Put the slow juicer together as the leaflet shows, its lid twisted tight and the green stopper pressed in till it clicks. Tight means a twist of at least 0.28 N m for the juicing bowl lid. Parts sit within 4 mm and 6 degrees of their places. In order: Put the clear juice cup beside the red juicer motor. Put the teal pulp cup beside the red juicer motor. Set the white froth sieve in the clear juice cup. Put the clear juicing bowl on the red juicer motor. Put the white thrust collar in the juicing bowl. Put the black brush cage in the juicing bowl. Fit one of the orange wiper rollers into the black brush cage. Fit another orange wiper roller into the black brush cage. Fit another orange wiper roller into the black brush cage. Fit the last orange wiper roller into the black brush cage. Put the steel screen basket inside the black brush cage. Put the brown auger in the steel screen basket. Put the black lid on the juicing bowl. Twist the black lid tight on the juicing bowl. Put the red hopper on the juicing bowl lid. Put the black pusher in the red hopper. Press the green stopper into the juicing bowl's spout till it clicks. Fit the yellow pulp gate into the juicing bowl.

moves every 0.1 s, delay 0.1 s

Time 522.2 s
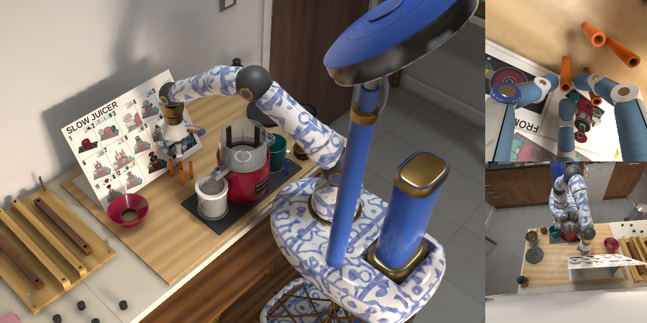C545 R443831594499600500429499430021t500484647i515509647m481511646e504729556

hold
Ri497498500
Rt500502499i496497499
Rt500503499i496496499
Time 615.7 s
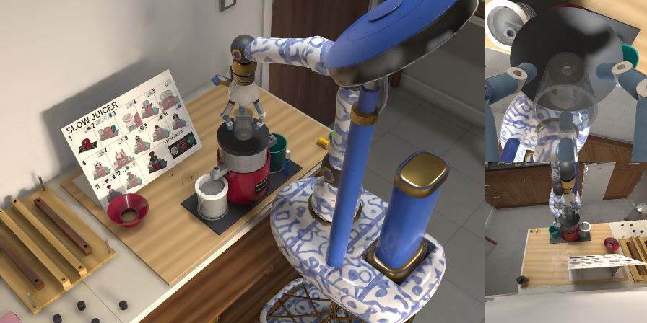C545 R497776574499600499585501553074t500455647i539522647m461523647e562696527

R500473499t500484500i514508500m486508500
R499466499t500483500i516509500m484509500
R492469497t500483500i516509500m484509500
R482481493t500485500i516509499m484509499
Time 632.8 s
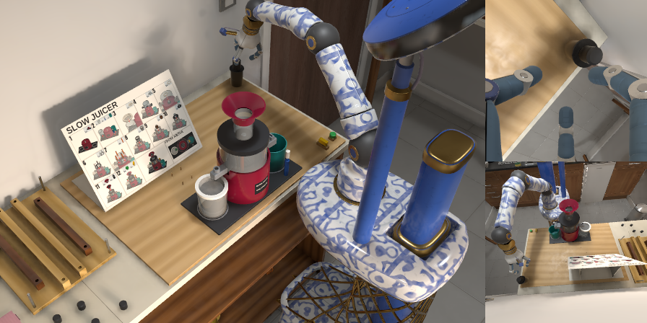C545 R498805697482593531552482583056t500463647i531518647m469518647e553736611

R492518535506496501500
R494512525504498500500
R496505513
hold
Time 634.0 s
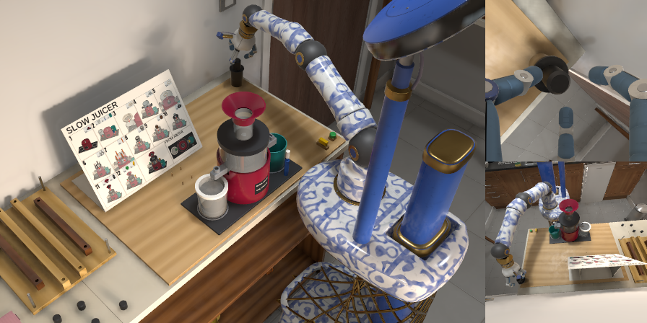C545 R494817711479591537547476585056t500463646i531518647m469518647e549752618

R500518500
R500511500
R500504500
hold
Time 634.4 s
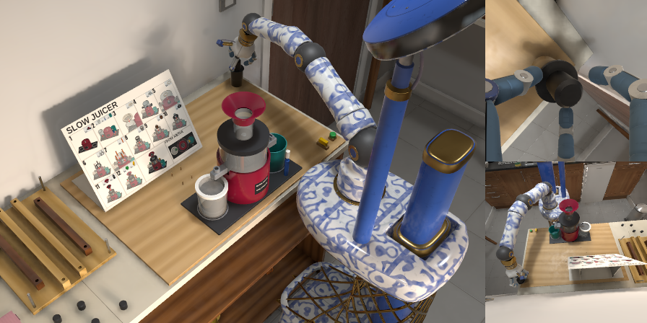C545 R494823711479591537547476585056t500463646i531518647m469518647e549754619

hold
Rt500502500i497498500m503499500
Rt500508500i492495500m508496500
Rt500512500i489494500m511494500
Rt500512500i489494500m511494500
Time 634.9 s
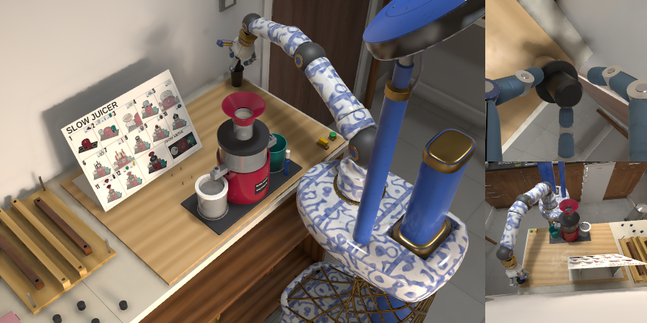C545 R494823711479590537547476585046t500468646i526515647m473516647e549754619

Rt500511500i495497500m506496500
Rt500505500i495497499m505497499
Rt500502499i495497498m504497498
Rt500505497i489493495m509494495
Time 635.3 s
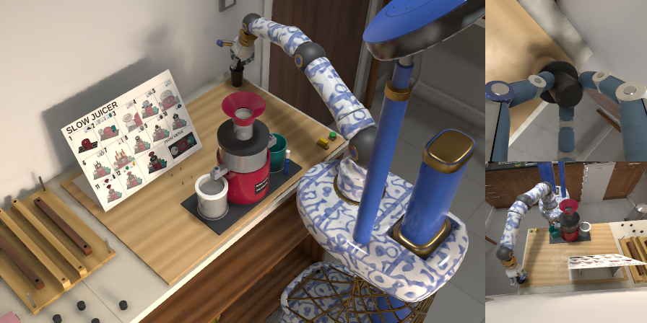C545 R494823711479590537547476585031t500477647i520512648m480512647e549754619

Rt500510495i485490492m514491493
Rt500511495m514492493
Ri486492493
hold
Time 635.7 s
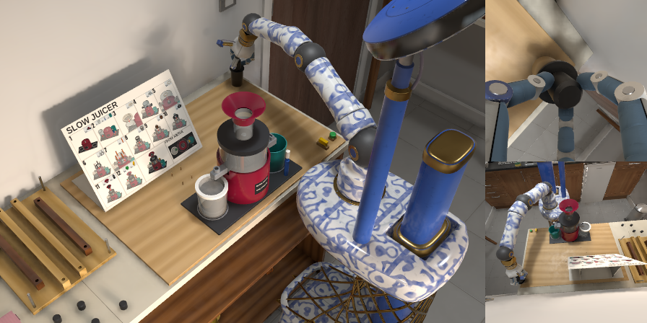C545 R495823711479591537547476585028t500477646i518511646m481511646e549754619

Ri487492494
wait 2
R500490499
R500478498
R500465492500501500500
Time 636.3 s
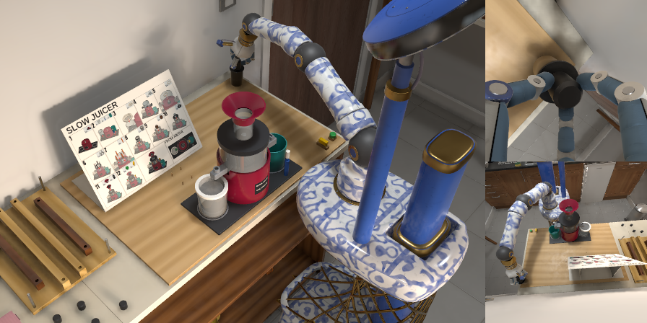C545 R494821711479591537547476585028t500477646i518511646m481511646e549752618

R501457484500502500500e507467488
R501457471499504500500
R502461461499506500500
R501465454499507499500
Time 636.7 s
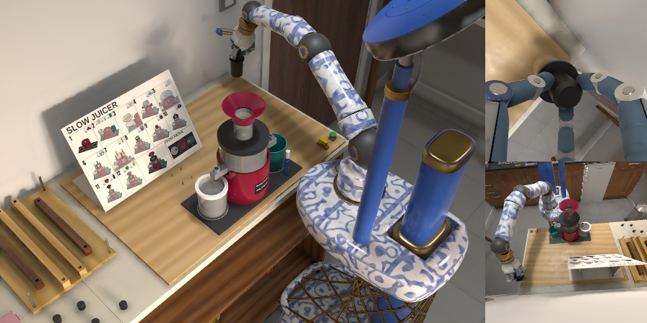C545 R495804702480591538551477583028t500477646i518511646m481511646e552734610

R502467453499507499500
R502468452498507500500
R502468452498507500500
R502467452499507499500
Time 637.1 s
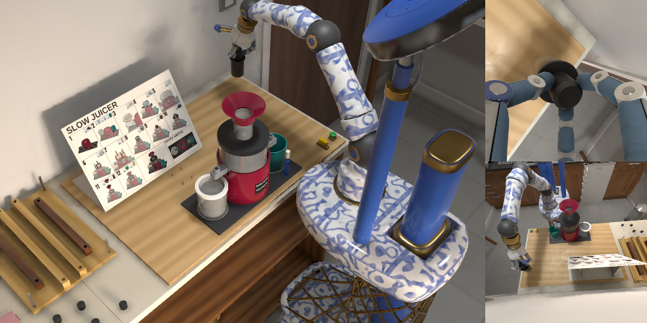C545 R495791683484591539559477578028t500477646i518511646m481511646e555717593

R502467452499507499500
R502468452499507499500
R502468453499508499500
R501467452499508499500
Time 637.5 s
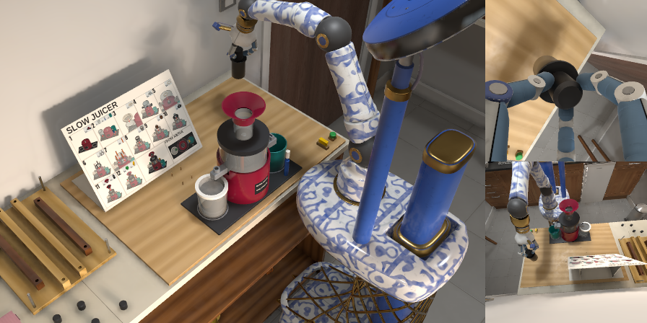C545 R496777663488591540566477571028t500477646i518511646m481511646e559707578

R501467452499507500500
R501468453499507500500
R502468453499507499500
R501468453499507499500
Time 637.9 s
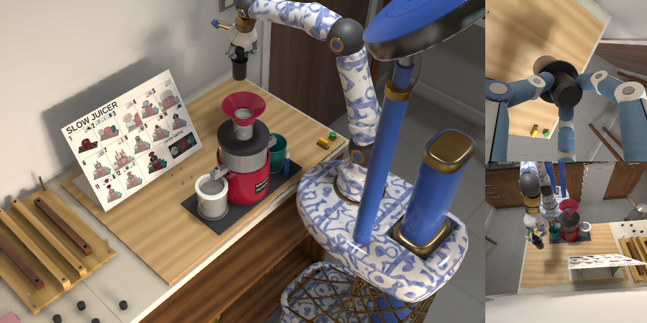C545 R496763643492591541573477564028t500477646i518511646m481511646e565701565

R501468453499507499500
R501468452499507499500i488491494
R501468453500508499500
R501467452500508500500
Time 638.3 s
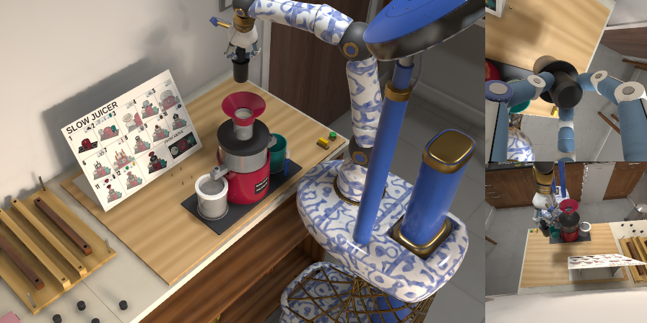C545 R497750623497591541579477556028t500477646i518511646m481511646e570699557

R501467452500507500500
R502468452500507500500
R501470451500507499500
R501473449500507499500
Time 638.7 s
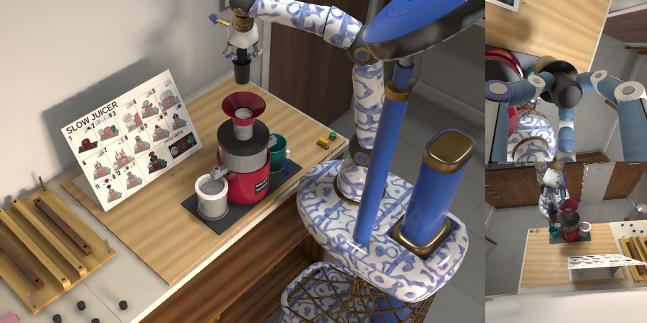C545 R497737603501591542585477548028t500477646i518510646m481511646e572698552

R501476449500507499500
R501483452500507500500
R501491456500506500500
R501507464500505499500
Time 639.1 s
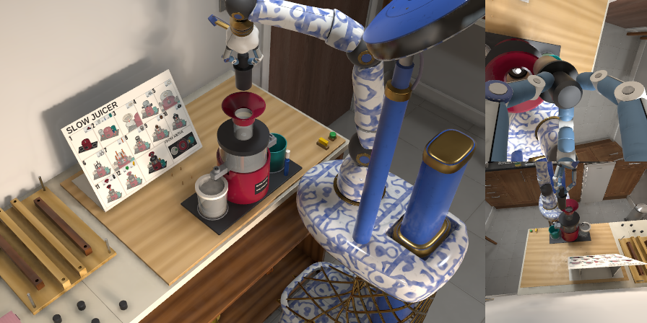C545 R498728582505590543589477539028t500477646i518510646m481511646e571698550

R500521473499504499500
R500527485
R500524495
R501514499
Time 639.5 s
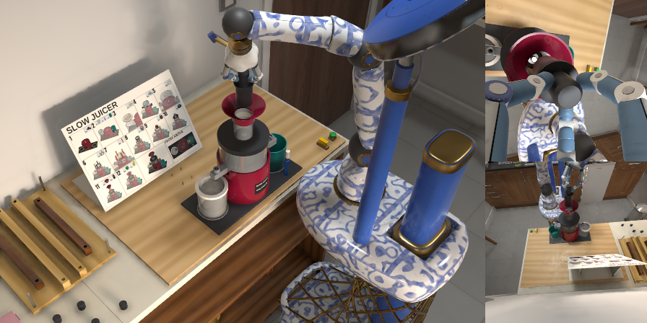C545 R498736573508590543591476535028t500477646i518510646m481511646e572698549

hold
R500500500
hold
R500500501
R500503502498500502500
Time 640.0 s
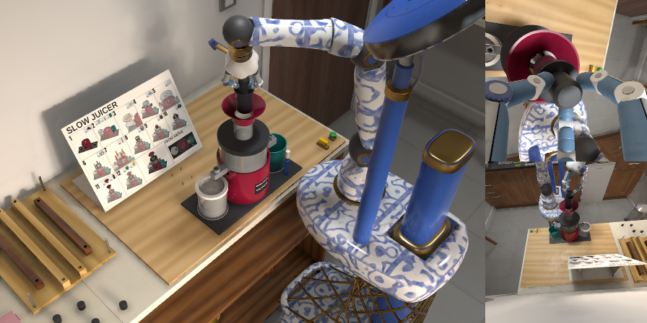C545 R498739573507590542591476535028t500477646i518510646m481511646e573697549

R499507504496500503500
R500510503496500502500t500511495i488492494m512492494
R500512501
R500517499
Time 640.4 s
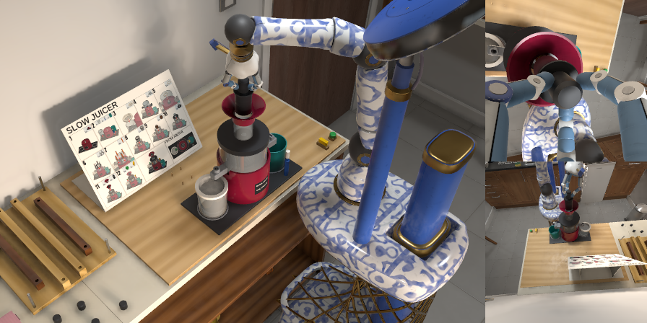C545 R497742574505592538591480536028t500477646i518510646m481511646e575697549

R500521500
R500524500
R500524500
R500524500
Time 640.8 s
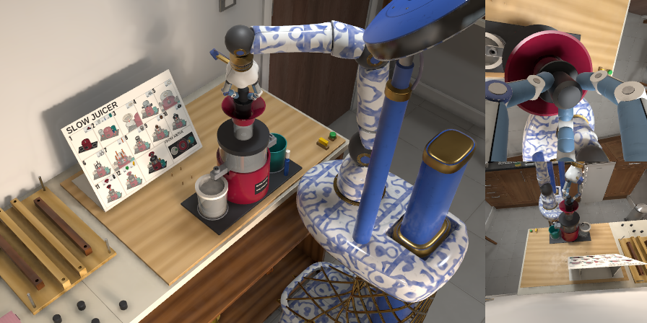C545 R497752574505592538591480536028t500477646i518510646m481511646e575697548

R501523500
R501518500
R500512500
R500506500
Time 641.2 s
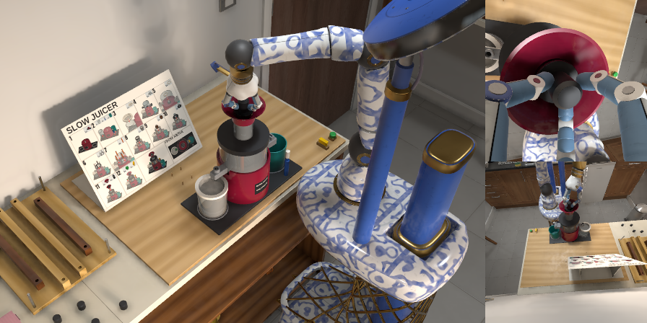C545 R497760574505592538591480536028t500477646i518510646m481511646e575697548

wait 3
Rt500509496i491494496m509494496
R500500500t500503499i497498499m503498499
Rt500499500i501500500m499500500
Rt500499500i501501500m499501500
Rt500498500i501501500m498501500
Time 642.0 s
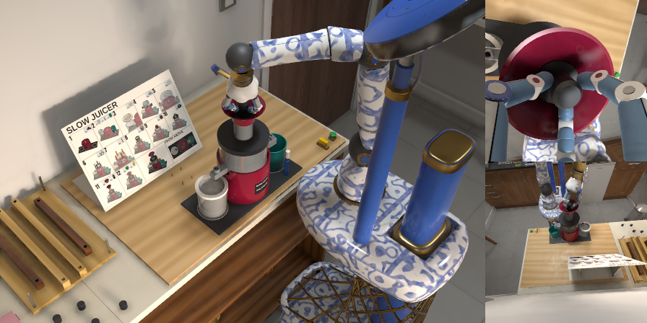C545 R497761574505592538591480536032t500475646i520512647m479512646e576697548

Rt500498500i502501500m498501500
Rt500494500i506503500m495503500
Rt500493500i508505500m493504500
Rt500495500
hold
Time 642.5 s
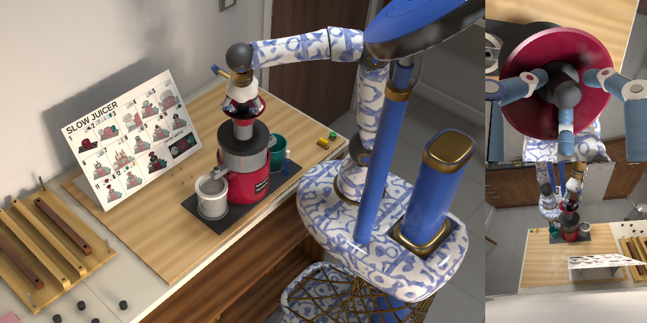C545 R497761574505592538591480536047t500468646i527516647m473515646e575697548

R500497500
R500482500m499501500
R500469500
R500476500
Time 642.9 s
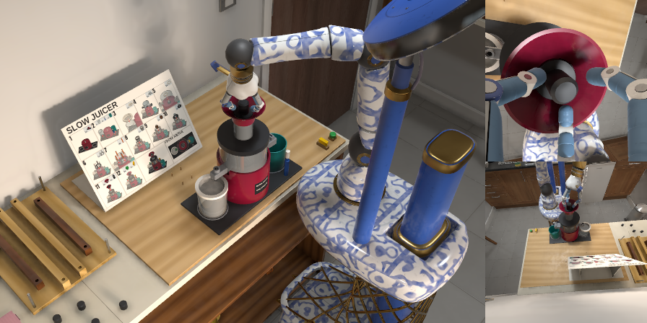C545 R497755574505592538591481536050t500467646i528517647m471516646e576697548

hold
hold
hold
R505496508499498499500t500502500i497498500m502499500
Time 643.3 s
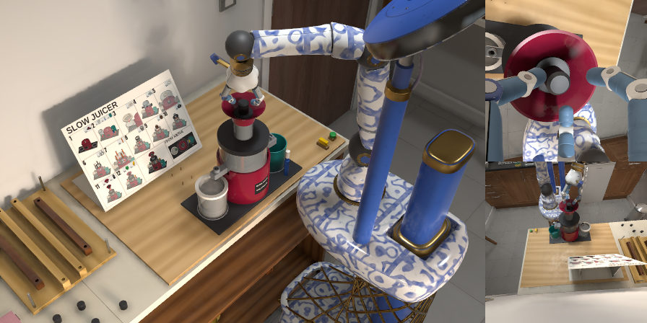C545 R497753574505592538591480536050t500467646i529517647m471517646e576697548

R511494519498496498500t500505500i496497500m504498500
R519495532497493498500
R526500540496490497500t500502499i496498499m503498499
R530508543495489497500t500506498i491495497m508495497
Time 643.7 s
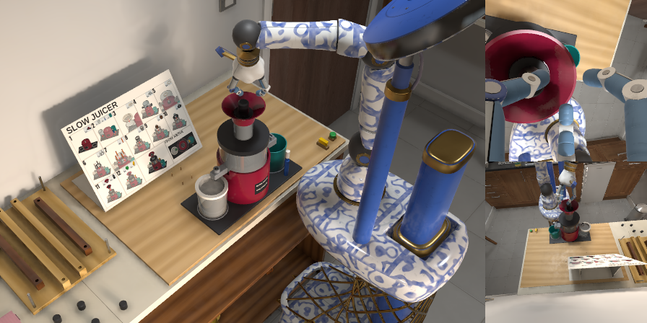C545 R505751585504594534586479546041t500472646i525514647m475515646e582697548

R531516541495489497500t500500501i499500500m501499500
R531526537496488497500t500499501i502501501
R530533531496488497500
R529538528496488497500
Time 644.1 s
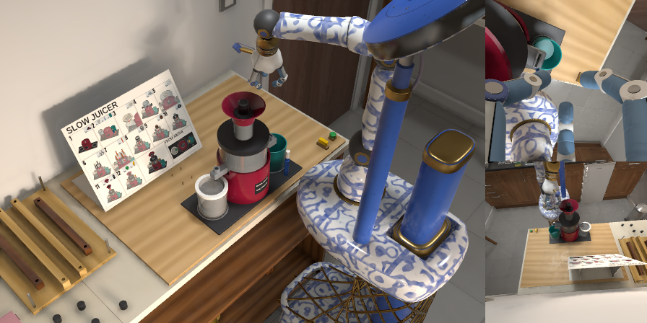C545 R518762600503596528576480561038t500472647i523513646m476513646e589696546

R529539527496489497500
R529540526495488497500
R530540525495488497500
R530540523496488498500
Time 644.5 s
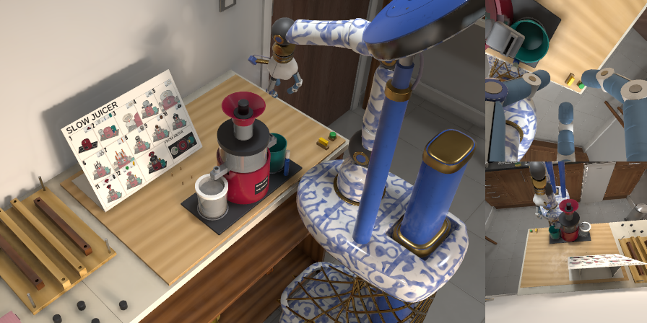C545 R531779611503598521564482575039t500472647i524514647m476514646e589696547

R531540521496488498500
R532540520496488498500
R533541519496489499500
R533540517496489499500
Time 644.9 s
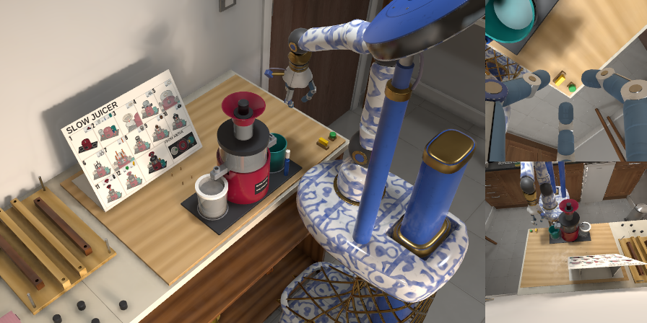C545 R544796619502599515550486586039t500472647i524514647m476514646e585697551

R534540516496488499500
R535540515496487499500
R536541514496488499500
R536540512496488499500
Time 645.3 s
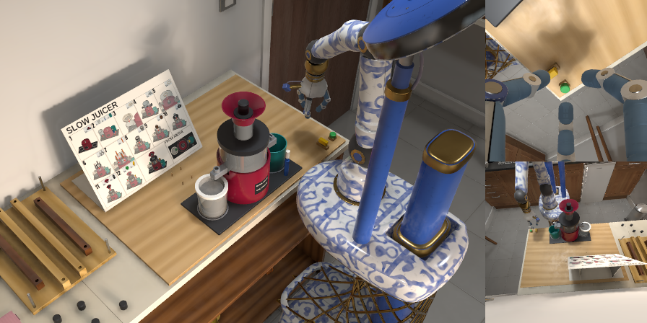C545 R559814625500600508534492594039t500472647i524514647m476514646e578698561

R536539511496488499500
R537540510496488499500
R536538509496488500500
R529529507497490500500
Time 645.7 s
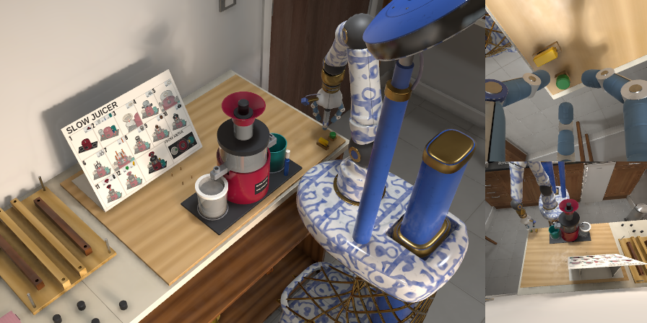C545 R574831629500600501517499598039t500472647i524514647m476514646e573703578

R520520504498493500500
R509510502
hold
hold
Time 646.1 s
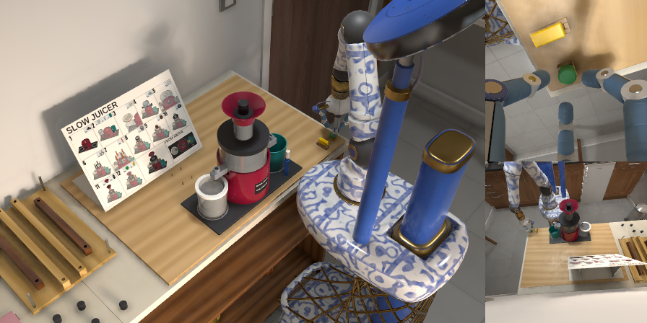C545 R580836630500600499511501599039t500472647i524514647m476514646e574706585

hold
hold
hold
R499506500
R499514500
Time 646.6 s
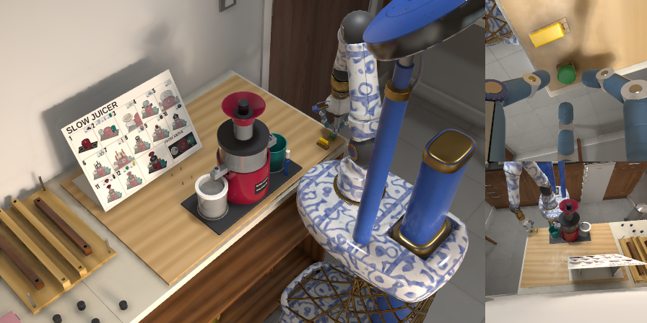C545 R580837630500600500511500599039t500472647i524514647m476514646e574706585

R499518500
R499518500
R500511499
R500504500
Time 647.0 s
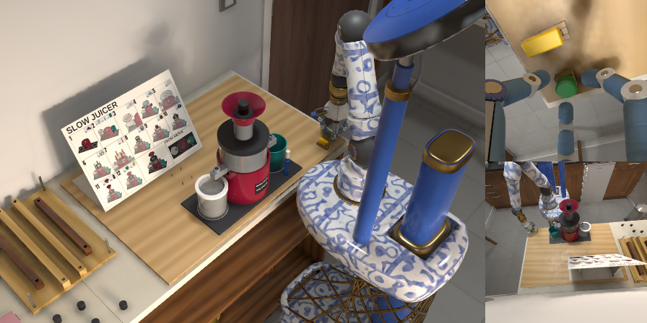C545 R579844630500600500511500599039t500472647i524514647m476514646e573710591

hold
hold
Rt500505500i495498500m504498500
hold
Rt500505500i495497500
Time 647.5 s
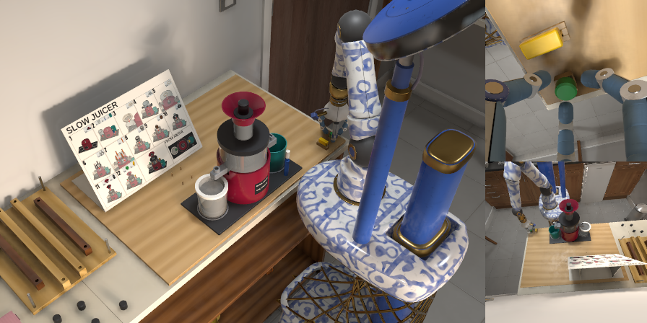C545 R579844630500600500511500599033t500476647i521512647m478512646e573710591

Rt500505500i495497500m504498500
Rt500505500i496497500m504498500
Rt500505500i495497500
Rt500505500i495497500m504498500
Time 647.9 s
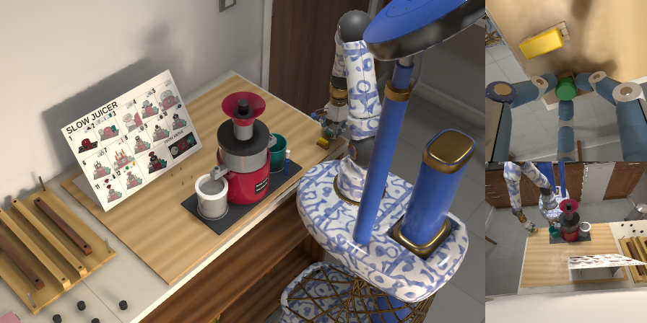C545 R579844630500600500511500599023t500481647i516509647m482510646e573710591

Rt500501500i499499499m504498500
Rt500504498i495497497m504498498
Rt500512494i484491491m513492492
Rt500516492i479488488m518489489
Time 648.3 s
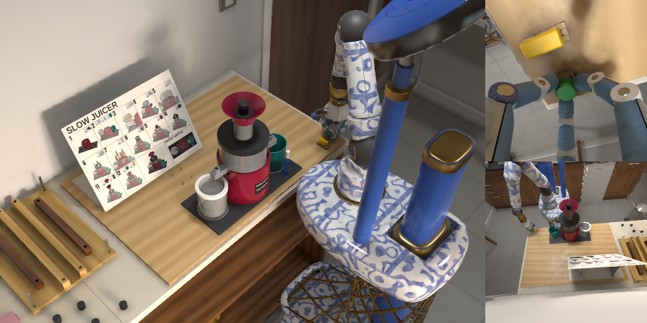C545 R579844630500600500511500599019t500483646i515509646m484509646e573710591

Rm517490490
Ri482489489
hold
hold
R500489500
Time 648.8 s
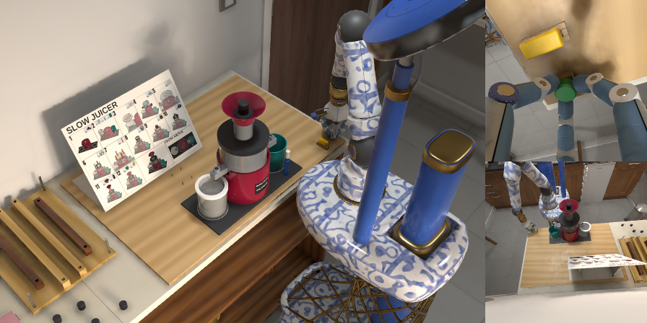C545 R579844630500600500511500599018t500483646i514508646m484509646e573710591

R499477499500499500500
R493465495500497500500
R487457489500495500500t500516492i481488488m519490489
R478454483500492500500t500518491i479487486m521488487
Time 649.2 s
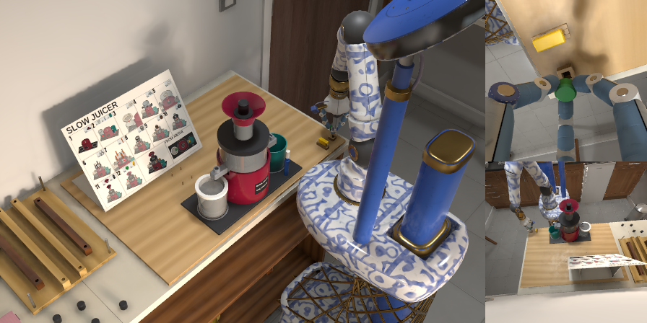C545 R576830628500600500507500600018t500483646i514508646m484509646e574703578

R472456478500490500500t500520489i476485484m523487485
R469457476499488499500t500521489i475485483m524486484
R468457476499488499500
R468457476499488500500
